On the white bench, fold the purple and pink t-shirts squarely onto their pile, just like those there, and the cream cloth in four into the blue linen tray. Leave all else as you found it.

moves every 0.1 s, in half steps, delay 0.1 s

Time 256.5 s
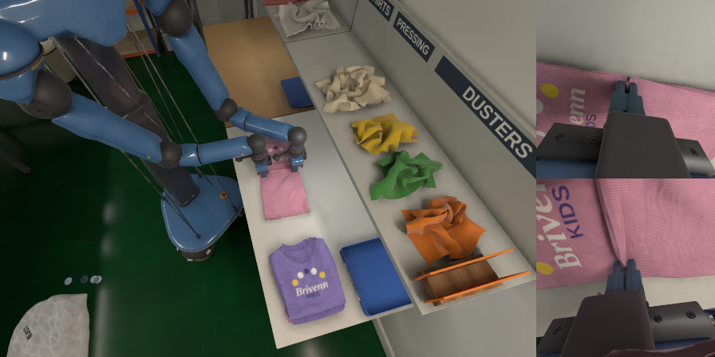C559 R484750404507600502517500401006e403684386 L519750409500600500516500401004e449692447

R500506500500500500490
L500504500
hold
L500506500
R499508498
hold
R500506498
hold
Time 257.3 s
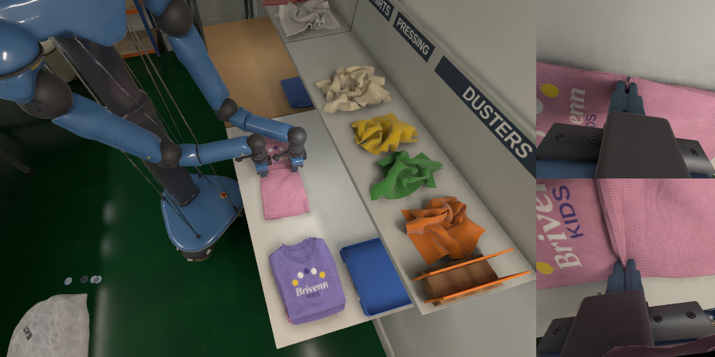C559 R484750404507600502517500401005e402684386 L519750409500600500517500401004e449692447

L500506500
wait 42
R498496500500500498500 L500496500501500496500
R499484498500500494500 L500482500500500492500
R499468498500502490500 L498466500500500485500
R496452499501502486500 L498454500500500482500
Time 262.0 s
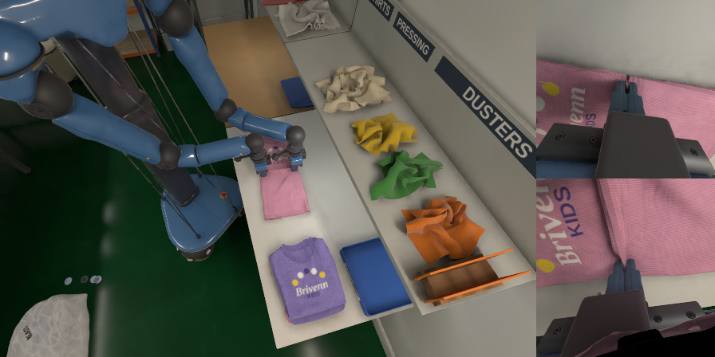C559 R484748403511599502517500401005e400685386 L519748409504600500517499401004e447692448

R494448499500500484500 L496450499500500482500
R496448499500500484500 L496450499498500483500
R496446499496500491500 L494454500495498488500
R495442497493498496500 L492458500491498494500
R493446496489498501500 L490456500488498497500
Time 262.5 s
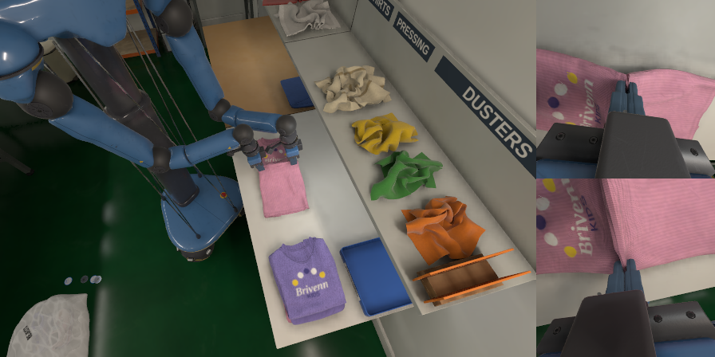C559 R482734403523597500516496401005e392689384 L517733409516599496517493402004e441694450

R489450495489498503500 L488454499488498497500
R487450495489498501500 L486452499486498499500
R487450495489498501500 L484452498482498500500
R487452495487496501500 L484452500479496501500
R487452495487496501500 L485452500478496505500
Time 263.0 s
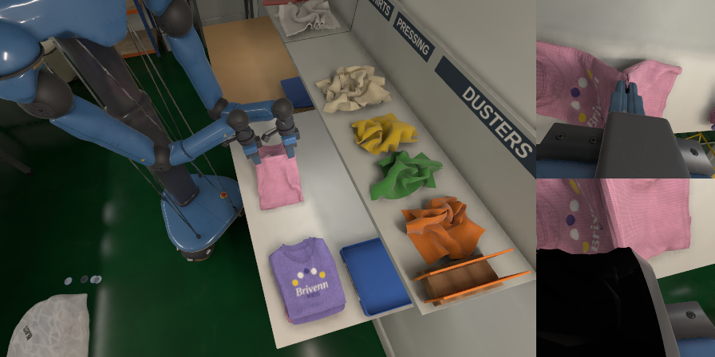C559 R479720401523597491519486403005e393689386 L514720409516597482519479404004e439695453

R487456493487496501500 L488456499480498505500
R489462493490498500500 L488462499483500504500
R491472496492498500500 L490470500487500503500
R493478496494498500500 L492478498489498503500
R496488499 L496488499
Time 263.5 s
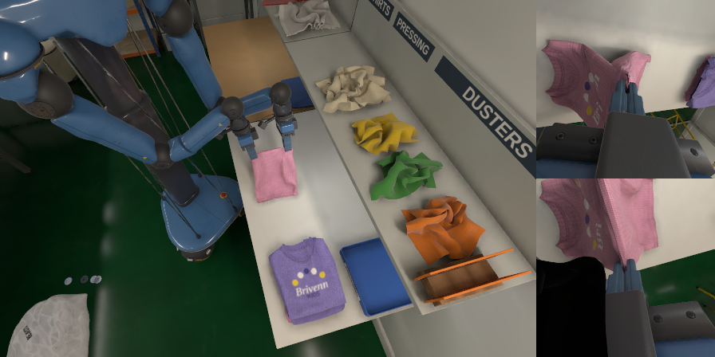C559 R476709400523596482522477405005e394688388 L510710409512593466522464409004e439695455

R500496500498500500500
R500500500
hold
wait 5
R500498500 L500498500
R500490500e500490500 L500490500e500490500
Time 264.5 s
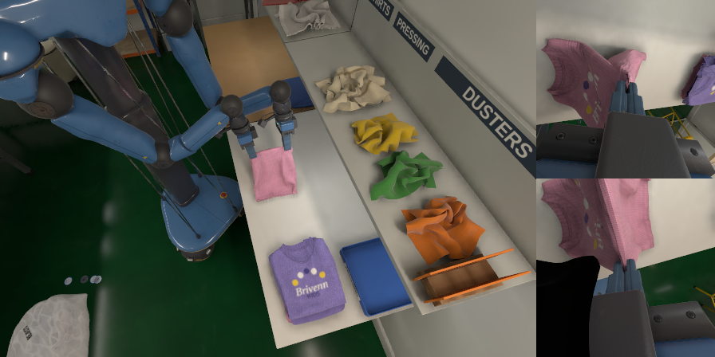C559 R476708400523595481522476405005e394688388 L510709409512593465523463410004e439695455

R500474500e500474500 L500476500e500476500
R500460500e500462500 L500462500e500462500
R498452500e502456500 L498450500e502458499
R498446500e504456501 L498446501e505458497
R500452500e504458501 L500454502e502460499
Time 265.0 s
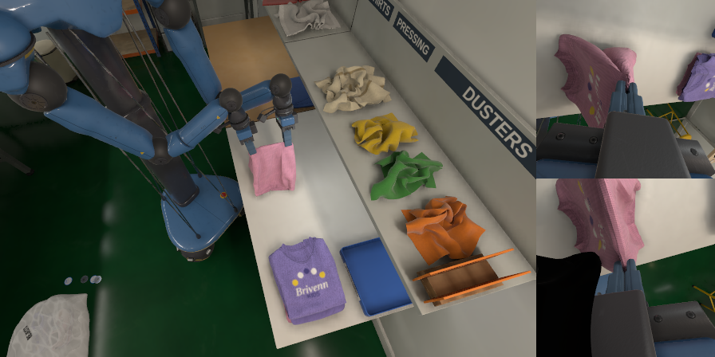C559 R476700400523595481522476405005e395680389 L510701408512593465523463410004e440688455

R500460500e500460500 L500460500e500460500
R500464500e498460500 L500462500e500460500
R500462500e500460500 L500460500e500460500
R500460500e500460500 L500460500e500460500
R498458500e500460500 L498460500e500460500
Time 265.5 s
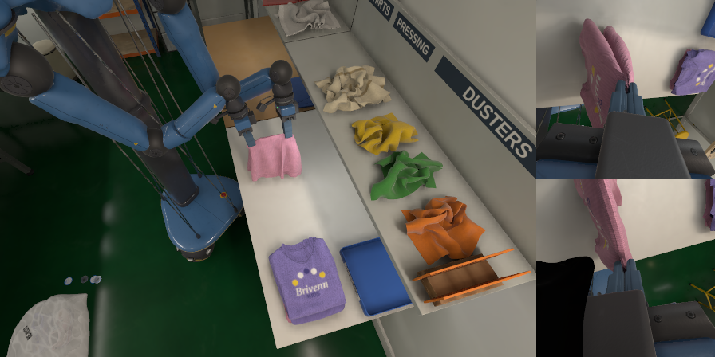C559 R476688400523595481522476405005e395669389 L510689409512593465523463410004e440676454

R498460500e500460500 L498462500e498460500
R500468500e498462500 L500466500e496460501
R500480500e496468499 L500478500e493468502
hold
hold
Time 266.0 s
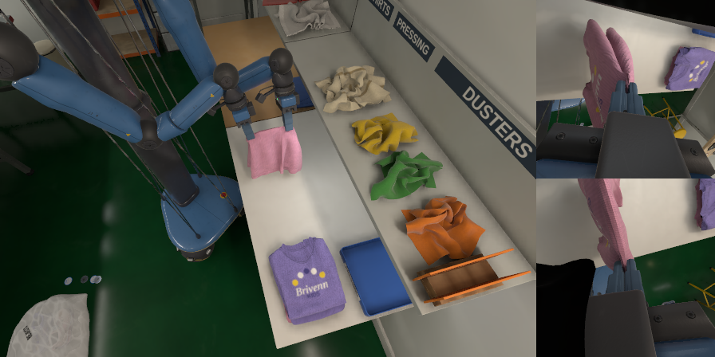C559 R476679400523595481522476405005e394659389 L510680409512593465523463410004e439666455

R500498500
hold
hold
hold
B501499499
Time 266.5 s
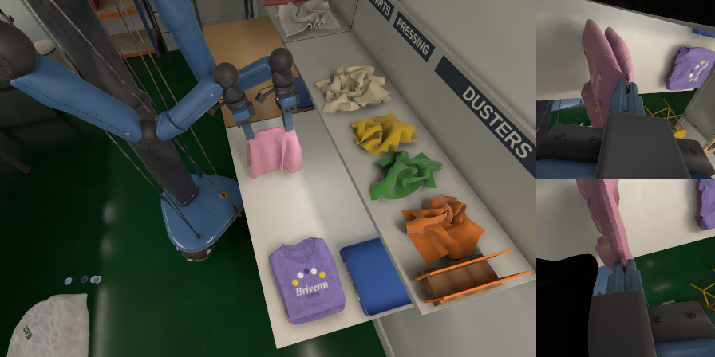C559 R476679400523595481522476405005e394658388 L510680408512593465523463410004e439666455

B505496499
B511491500
B517486501
B521482500
B525478500
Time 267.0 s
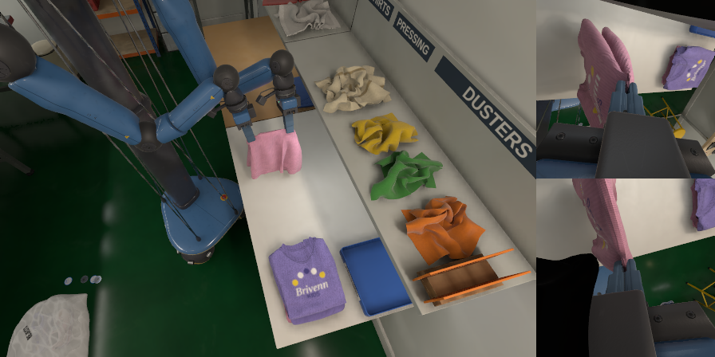C559 R477679395523595481522476406005e396658383 L511679404512593464523463410004e440666449

B529475500
B532473500
B534471500
B535470500
B536469500
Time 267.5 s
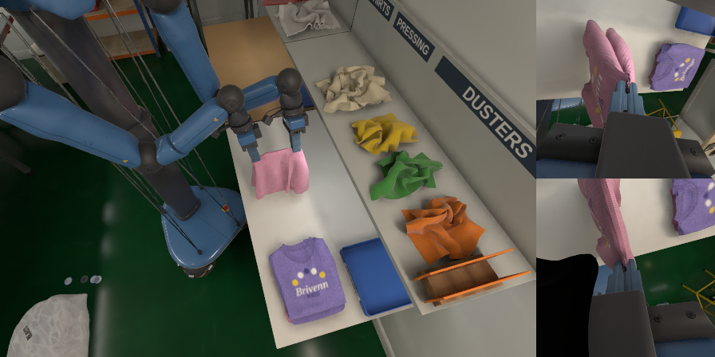C559 R482679373523595481522476405005e400658362 L516680382512593465523463410004e445666428

B536469500
B534471500
B532473500
B530474500
B527477500
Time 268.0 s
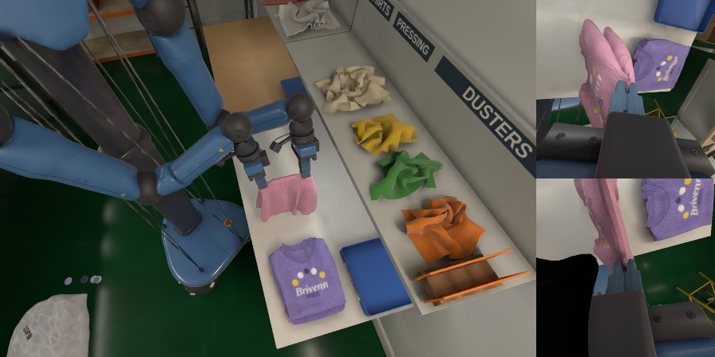C559 R488679347523596482522476405005e406658337 L522680356512593465523463410004e451666403

B522481500
B517485500
B513489500
B508493500
hold
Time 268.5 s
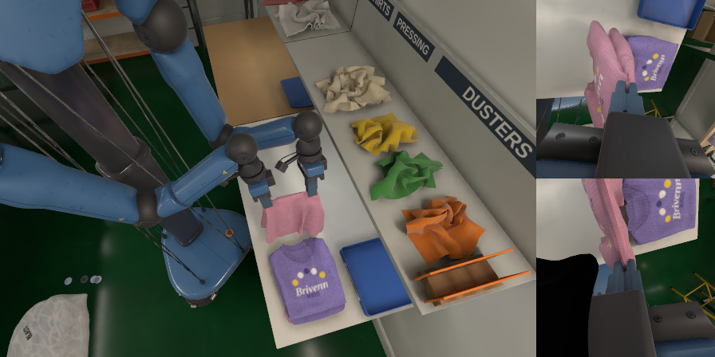C559 R491679333523596482522476405005e409658322 L525680341512593465523463410004e454666388

hold
R497494505
hold
R500498498
hold
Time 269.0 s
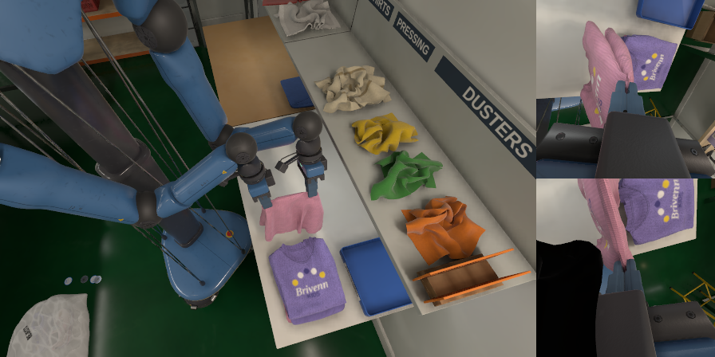C559 R491678333523595481522476405005e409658321 L525679342512593465523463410004e454666387

hold
hold
hold
hold
hold
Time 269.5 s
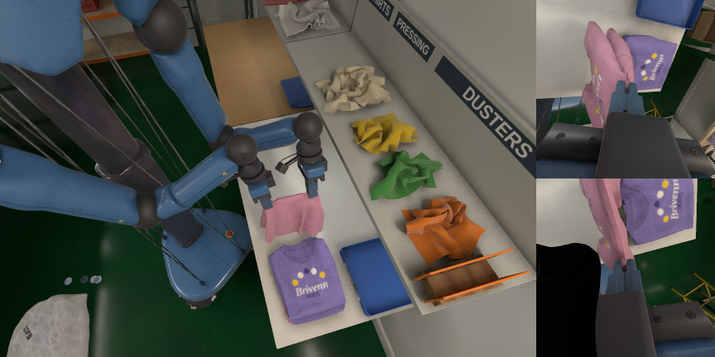C559 R491679332523595481522476405005e409658321 L525680341512593465523463410004e454666387

hold
hold
hold
hold
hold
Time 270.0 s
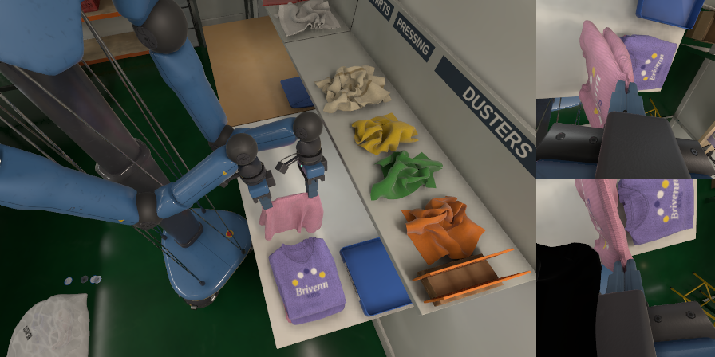C559 R491679332523595481522476405005e409658321 L525680341512593465523463410004e454666387

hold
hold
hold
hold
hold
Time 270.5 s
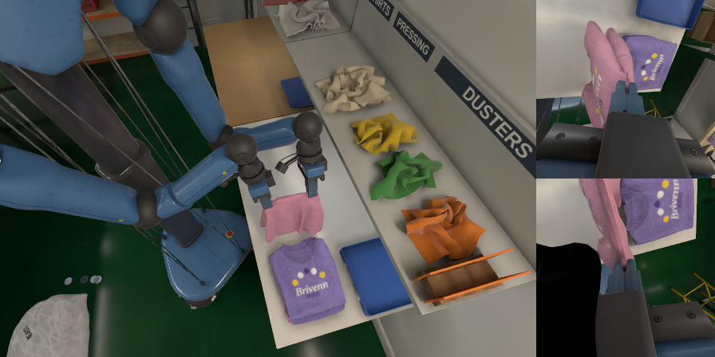C559 R491679332523595481522476405005e409658321 L525680341512593465523463410004e454666387

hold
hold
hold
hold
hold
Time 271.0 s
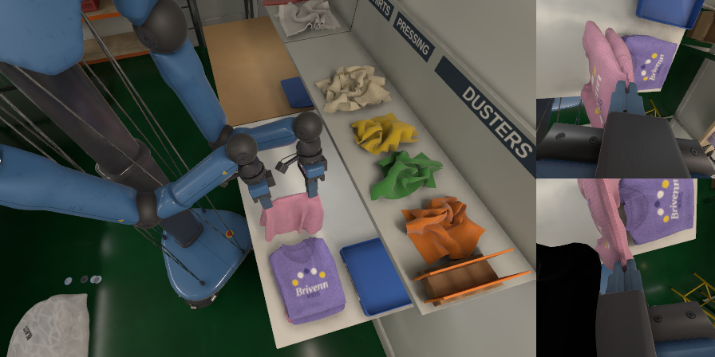C559 R491679332523595481522476405005e409658321 L525680341512593465523463410004e454666387

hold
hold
B497502500
B492507500
B486512500
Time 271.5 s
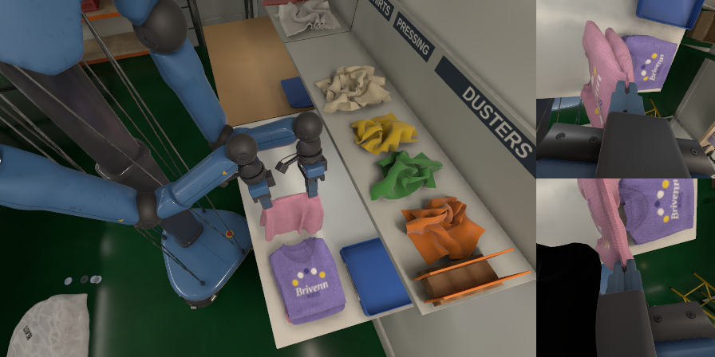C559 R491679332523596481522476405005e409658322 L525680341512593465523463410004e454666388

B480516500
B475520500
B471524500
B468527500
B466529500
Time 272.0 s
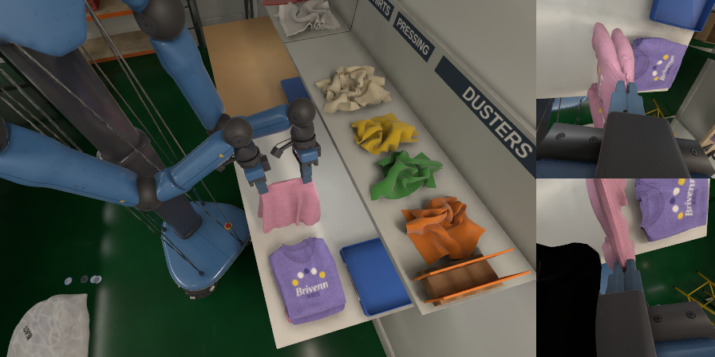C559 R488679345523596481522476405005e406658336 L522680354512593465523463410004e450666403

B464530500
B464530500
B464530499
B465529499
B467527500
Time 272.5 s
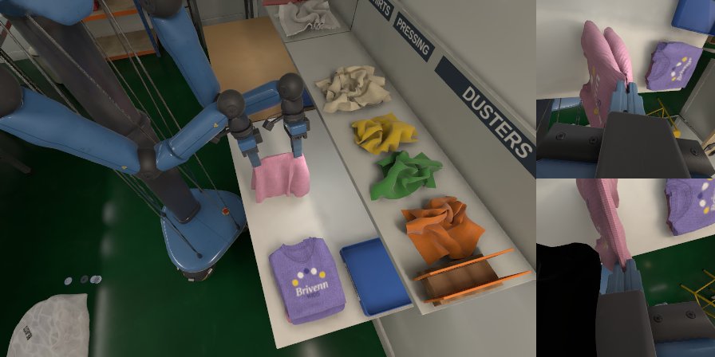C559 R481679373523595481522476405005e400658361 L515680381512593465523463410004e445666428

B470525500
B473522500
B478518500
B484514500
B489509500
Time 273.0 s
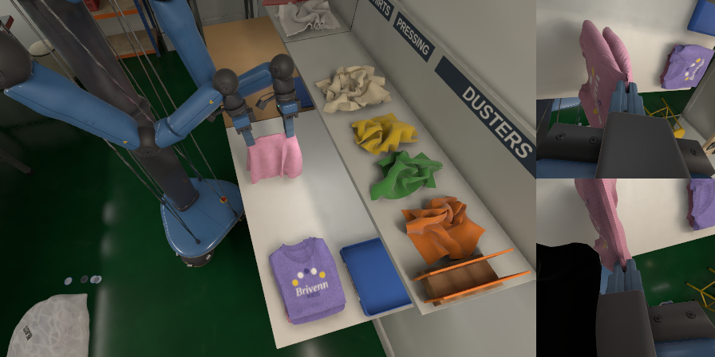C559 R476678393523595481522476405005e395658382 L510679402512593465523463410004e440666448

B494504500
hold
hold
hold
hold
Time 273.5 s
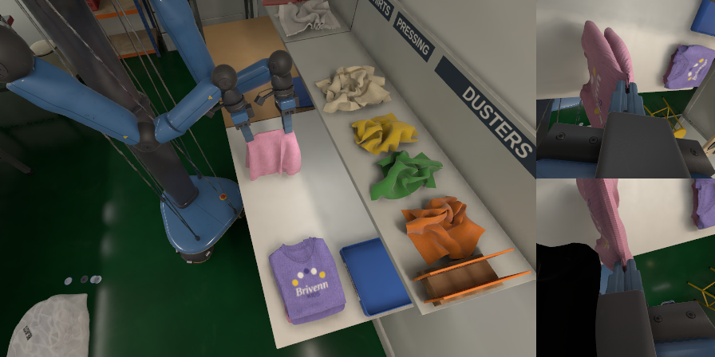C559 R475678397523595481522476405005e394658385 L509679405512593465523463410004e439666452

hold
hold
hold
hold
hold
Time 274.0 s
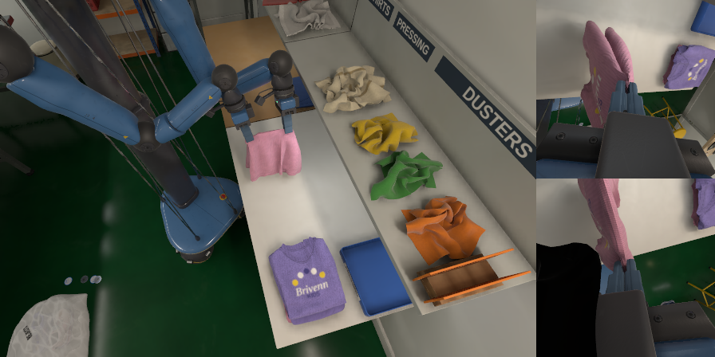C559 R475678397523595481522476405005e394658385 L509680405512593465523463410004e439666452

R500496500
hold
hold
R498506500 L500506502
R498518500 L498516500
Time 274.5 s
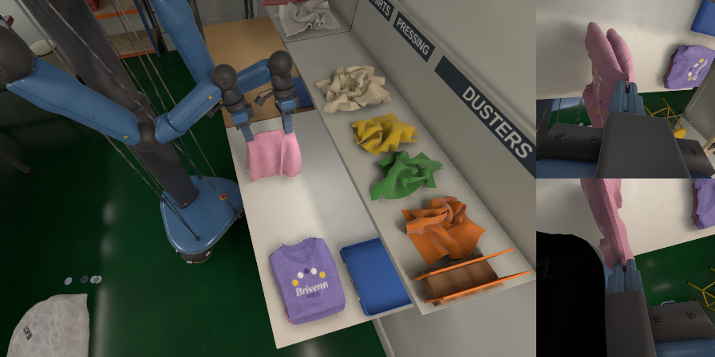C559 R475678396523595481522476405005e394658385 L509680405512593465523463410004e439666452

R498532500 L498528500502500500500
R496542499502498500500 L498538500504500501500
R496546499 L496542499
R499542498502500499500 L496540499502500500500
R499540496502500499500 L500536498504500501500
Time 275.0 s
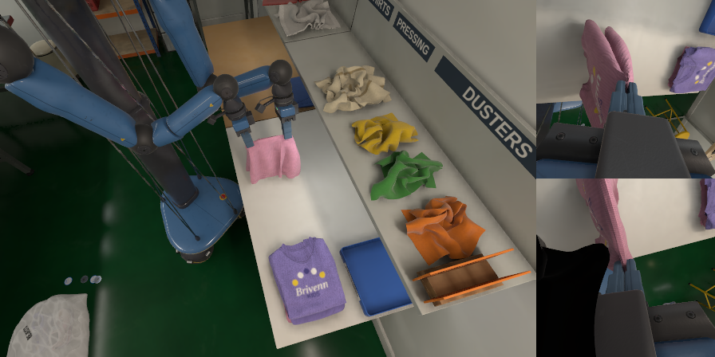C559 R475686396523596482522477405005e390660384 L509687405511594466523465409004e435666453

R502536492504500501500 L501534494506500501500
R504530483503500503500 L504532483508500502500
R507528471503500503500 L508528469508500500500
R509528463503502503500 L510526459508502500500
R510526459503502503500 L511526457508502502500
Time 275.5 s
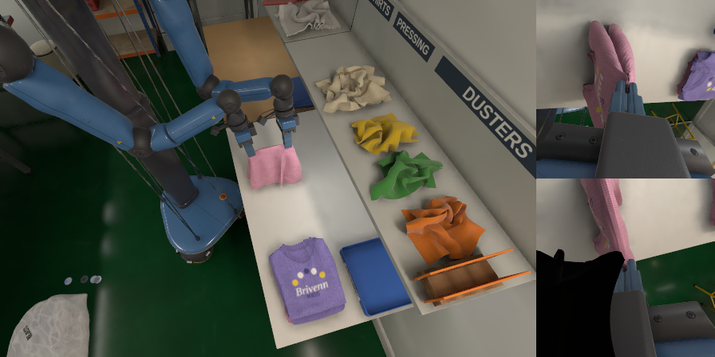C559 R476697392521597485522480405005e388661381 L510698401510595472523470407004e436666451

R510526459503500503500 L510526459508500502500
R509526463501500502500 L509526463506500501500
R508528467501500502500 L509528465506500501500
R507530471503500505500 L508530469506500501500
R507530471 L507528471506500501500
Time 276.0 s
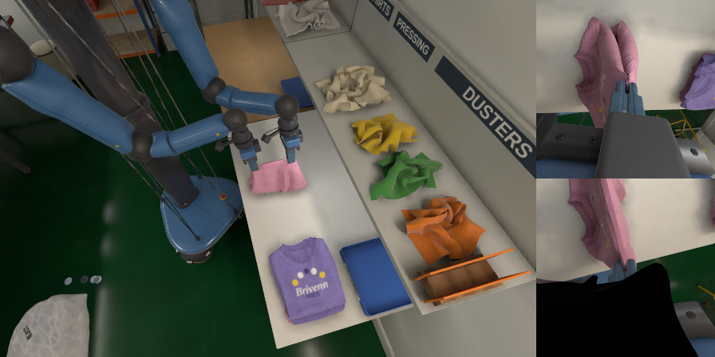C559 R478704383519597488522484404005e390661378 L512705391508597478523477405004e442664445

R507526473501500502500 L506526475506500501500
R505522479501500502500 L505522479
R504516484 L504516484502500499500
R500508492 L502508492
R499502498500500500500 L499502498
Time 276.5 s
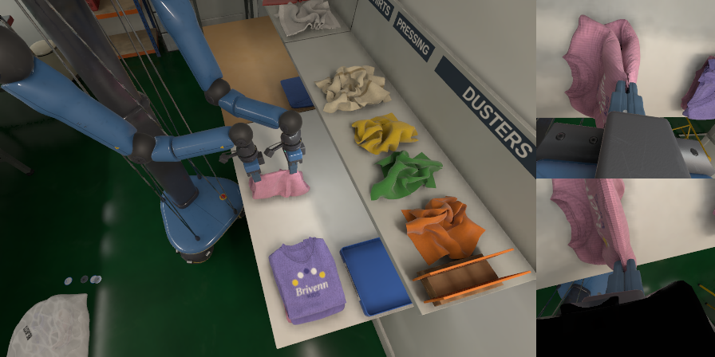C559 R480712375515598490523486404005e391660375 L514713383508598484523482404004e446662440

hold
hold
hold
hold
hold
R500498500e502508500 Le502508499
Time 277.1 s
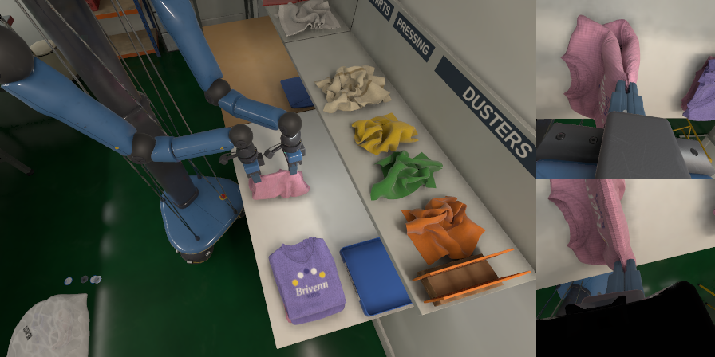C559 R480713375515598490522486404005e391660375 L514713383508598484523482404004e446662440

Re504516501 Le503516497
R500498500e504522501 Le503520497
Re504524501 L500496500e505524497
R500498500e506528501 Le505528495
Re506532501 Le507532496
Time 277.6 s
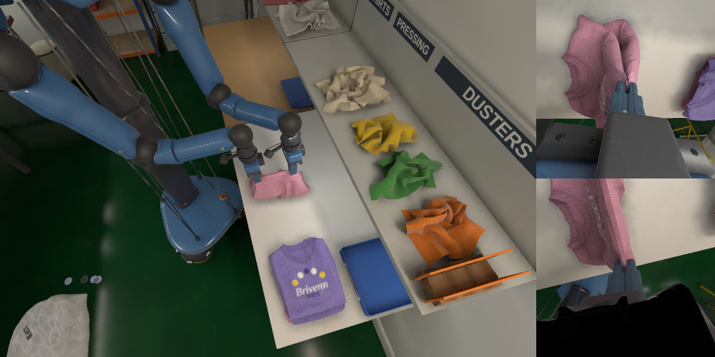C559 R480712375515598490522486404005e392665375 L514713383508598484523482404004e446667440

Re508534500 Le508534494
Re508536500 Le510534494
Re510536500 Le510534492
Re512534501 Le510534492
Re512534501 Le512534493
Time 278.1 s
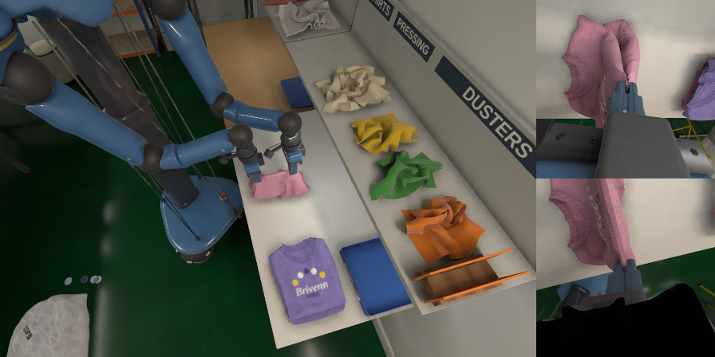C559 R480712375515598490522486404005e394674375 L514713383508598484523482404004e448676438

Re512534501 L500500500e513534491
Re512534501 Le513534491
Re514532501 Le513532491
R500500500e512528501 Le513528491
Re510524500 Le510524492
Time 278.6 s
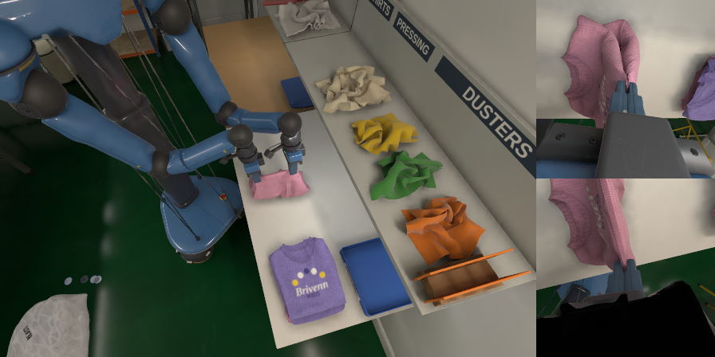C559 R480712375515598490522486404005e397684376 L514713383508598484523482404004e450686436

Re510518500 L500500500e510518494
Re508514500 L500502500501500502500e507514496
Le505508495
L500500500500500500500
hold
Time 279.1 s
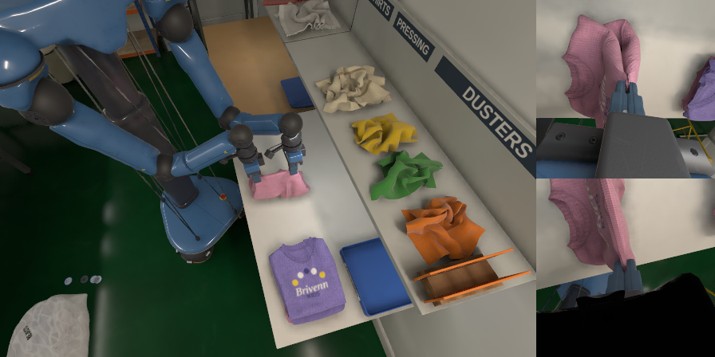C559 R480712375515598490523486404005e399689376 L514713383507598484523483404004e453691435

L498500501
hold
hold
hold
R500502500 L500502498
R501508494 L502508492
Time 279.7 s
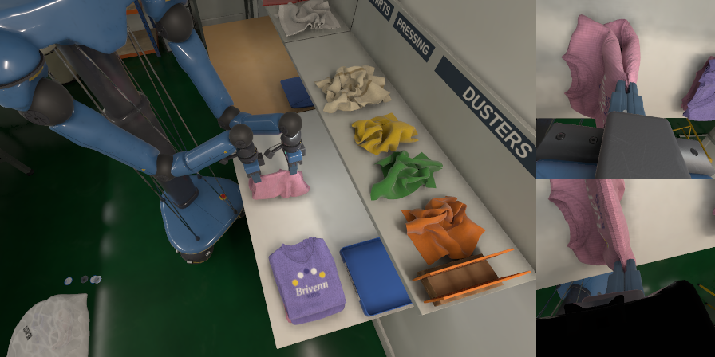C559 R480712375515598490522486404005e399689376 L514713383507598484523483404004e453691435

R504516484501500502500 L503514486502500500500
R506526475 L506524477504500501500
R508534469504500501500 L510532469503500503500
R508538467 L511534466503500503500
R508536467502500500500 L508534467504500501500
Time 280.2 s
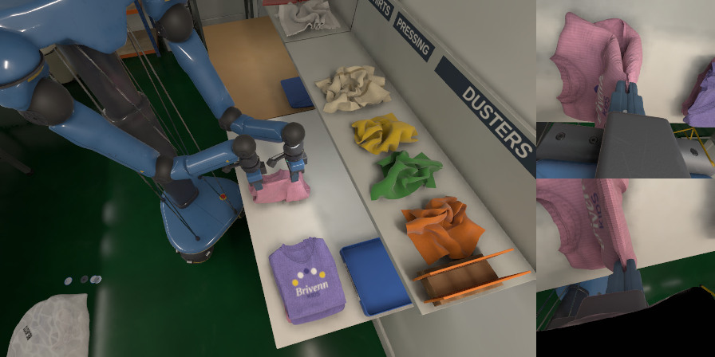C559 R482719369514599492523489403005e399689374 L516719377505599487523486404004e454689432

R508534467501500502500 L508534467504500501500
R508534467503500503500 L506534467504500501500
R508534467 L508532467504500501500
R508536467502498500500 L508534467503500503500
R509536465503500503500 L509534465503500503500
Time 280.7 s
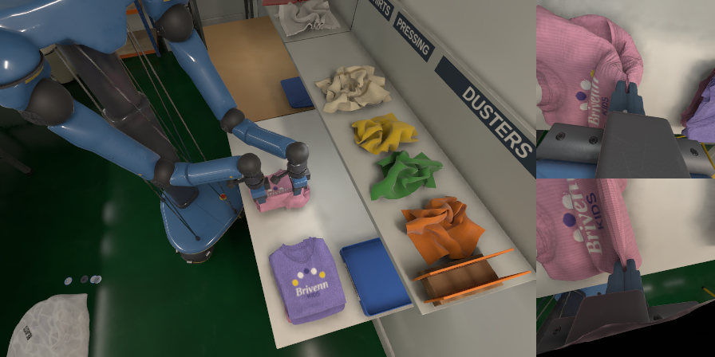C559 R484729359512599494523491403005e399689370 L518729368504600491523490403004e457686426

R509534465 L508534467
R506534467502500500500 L508534467504500501500
R508534467502498500500 L509534465503500503500
R509532465503500503500 L509532465503500503500
R509532465503500503500 L508532467504500501500
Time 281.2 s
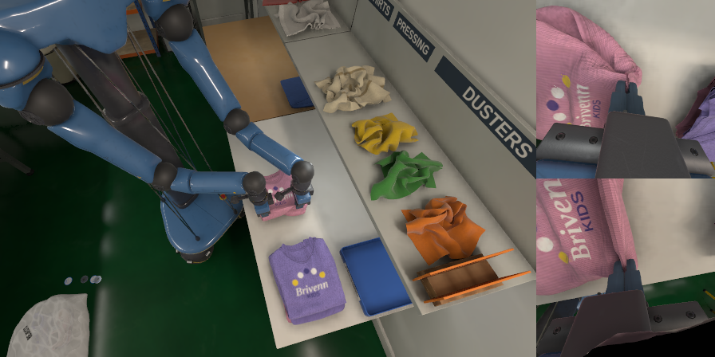C559 R486739350510599497524495403005e401687365 L520739358501600495523495403004e462679418

R508530469505500503500 L510530467506500501500
R507524473505500503500 L509524471506500501500
R505518479503500503500 L506518477504500499500
R502512484 L501514486
R500506492502500500500 L500504494500500500500
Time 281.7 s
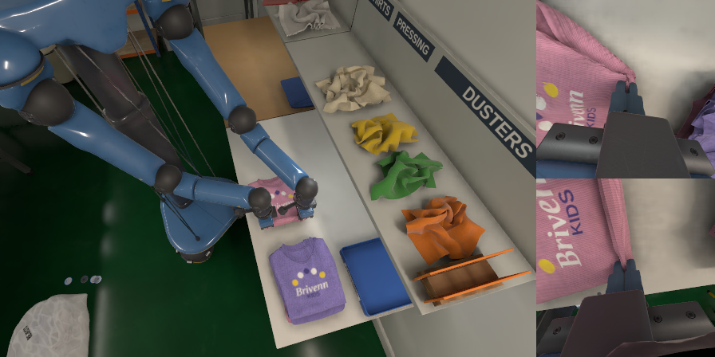C559 R488746342507600501524499403005e406683361 L522746350500600500523500403004e470665407

hold
hold
hold
hold
hold
R500496500 L500500500
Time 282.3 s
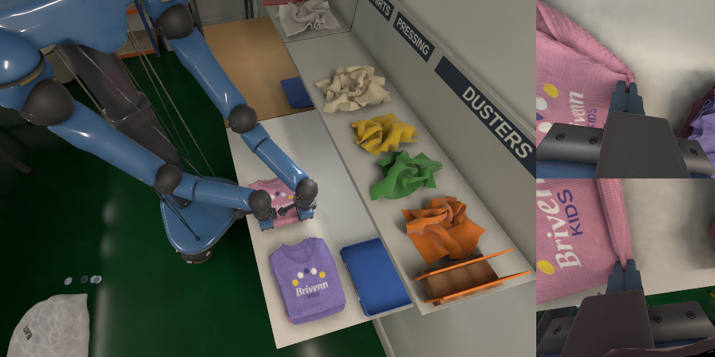C559 R488747341506600502523500403005e407683360 L522747350500600500523500403004e470663405

hold
hold
hold
R500502500500500500517 L500500500500500500518
hold
hold
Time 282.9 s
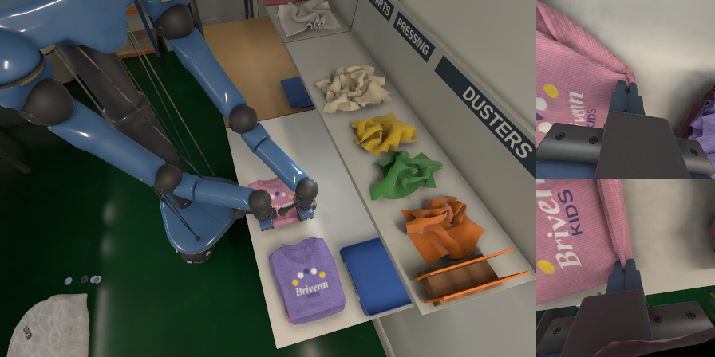C559 R488747341506600502523500403005e407683360 L522747350500600500523500403004e471663405

hold
hold
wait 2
R498480500 L500476500
R498460500 L500454500
R496450501500498500500 L500450502502506500500
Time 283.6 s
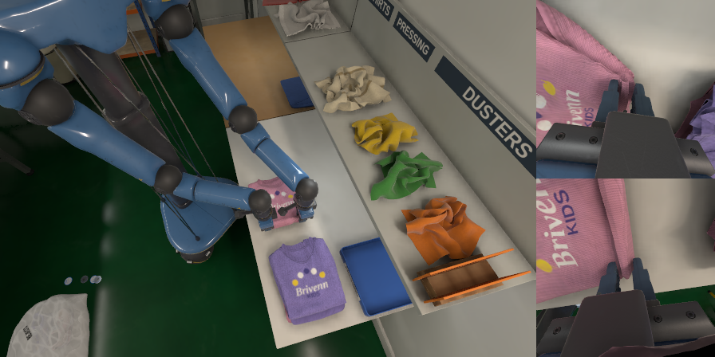C559 R488745341506600502523500403022e407683360 L523745349500600500523500403022e470664406

R494450500 L498454501502516500500
R495458497500496500500 L496464501502524499500
R495470495500496500500 L494478500502530499500
R495474495500496500500 L492484500502534499500
R495476495500494500500 L490486500502534499500
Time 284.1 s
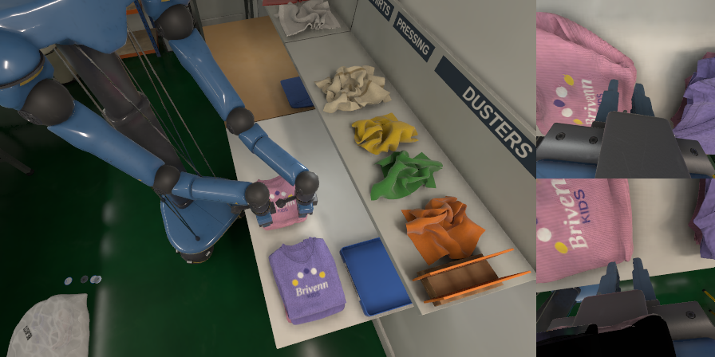C559 R487733341507600502526500403022e406684360 L522734350501600501506501400022e467668408

R495478495500494500500 L487486501502534499500
R496480493500496500500 L487486503502534499500
R494480490500496500500 L485488502502532499500
R496482491500496498500 L483490502502532499500
R496484491500496500500 L483492502502534499500
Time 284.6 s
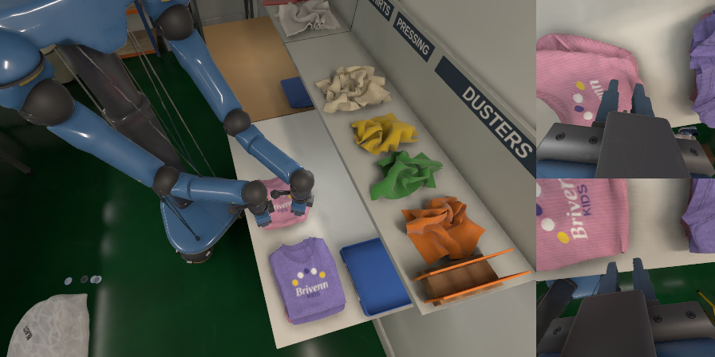C559 R485727339507600502531500405022e406684359 L518730350503600502474503404022e464671409

R496486491498494500500 L484492500500534498500
R497488489498494500500 L481494501502534499500
R495490488500496500500 L481494503502534499500
R495490488500496500500 L481494501502532499500
R495492488500496500500 L481496501502532499500
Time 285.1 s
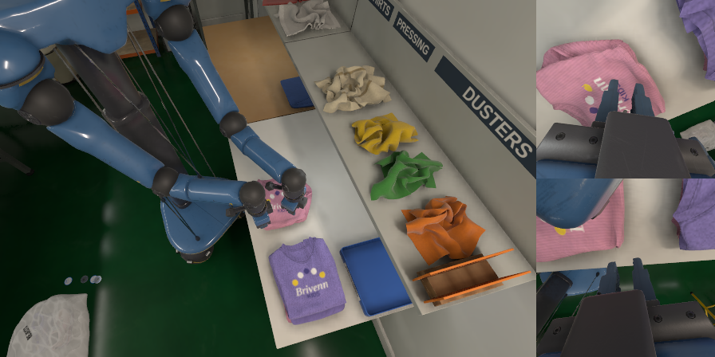C559 R484724336508600502535499406022e406683358 L514728351506600502444505417022e460675411

R495494488500494498500 L481496501502534499500
R493494488500494498500 L481498501502534499500
R491496487498496500500 L483498502502534499500
R491498487498496500503 L485500502502534499503
R491500487498492500500 L485500500500532498500
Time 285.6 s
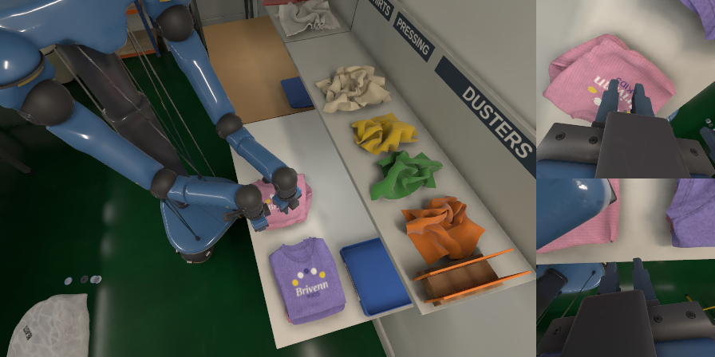C559 R483722333508600502539499408022e404684356 L509728351508600502422508437022e456679413

R491500485496492499506 L485498500500532498506
R489500485496492499500 L485500502500534498500
R487502484496490499500 L485500502500534498506
R485502484494490499500 L485500500501532496500
R483502484494492499505 L485500500501532496500
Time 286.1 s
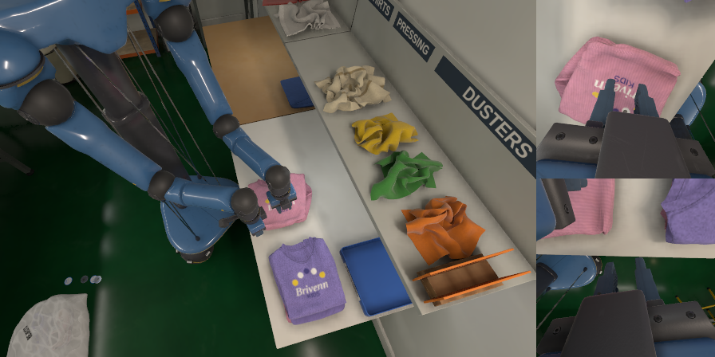C559 R480722328509600500547495412028e402685355 L504728351511599500406510469030e452682415

R482502483496492499500 L485500500500534498500
R482502481496490499500 L485500500500534498505
R481504479496490499500 L485500502500534498500
R479506478496492499505 L487500503501534496500
R478508480494492499500 L487502503501532496500
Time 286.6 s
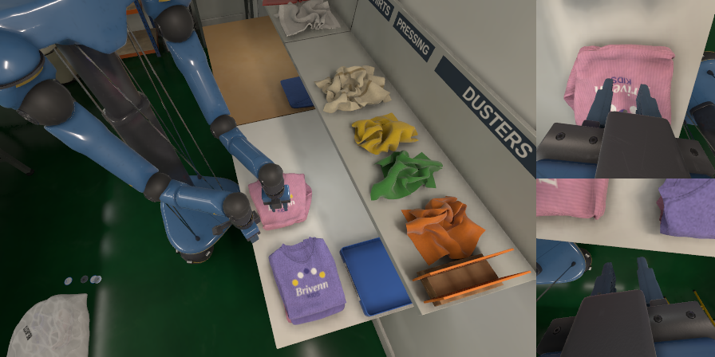C559 R475723323510599496554491416033e398688355 L501728352513599496401513501035e448685418

R478508480494490499500 L485500500500532498505
R477508478496490499500 L485500500502534499500
R477510476496492499505 L485502500502534499503
R475512475494492499500 L485502500500534498500
R475512475494492499500 L487502501501532496500
